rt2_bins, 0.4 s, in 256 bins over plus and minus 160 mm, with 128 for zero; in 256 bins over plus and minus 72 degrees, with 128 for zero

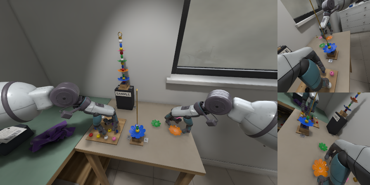R 657 -135 829, 1 0 -100, 49 87 1, 40, tips 22 17 145, 22 100 147, 9 54 93. L 549 219 868, -11 -9 -99, -63 78 0, 13, tips 21 -34 153, 23 -82 155, 9 -54 93. Base. Head 10 30. Camera 263 16 1268, 85 15 -50, 17 -99 0

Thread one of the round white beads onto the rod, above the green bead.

0 128 128 128 128 128 128 168 128 128 128 128 128 128 128 128 128 122 140 113 128 127 129 226 128 128 128 128 128 128 128 128 128 128 128 128 128 128
